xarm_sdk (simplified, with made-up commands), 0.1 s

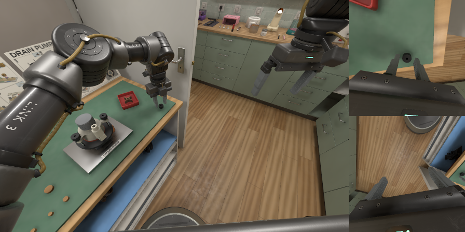R 424 -319 1125, 0 0 -100, 0 100 0, 110. L 631 36 906, 0 0 -100, 51 -86 0, 38. Camera 129 -5 1359, 67 -4 -74, -6 -100 0
right.set_servo_cartesian([424.3, -318.7, 1124.9, 180.0, 0.0, 180.0])
right.set_gripper_position(850)
left.set_servo_cartesian([631.1, 36.2, 906.4, -180.0, 0.1, 30.5])
left.set_gripper_position(294)

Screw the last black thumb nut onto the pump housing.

right.set_servo_cartesian([424.6, -318.4, 1124.9, 180.0, 0.0, 180.0])
left.set_servo_cartesian([631.1, 36.0, 896.5, -180.0, 0.1, 30.5])
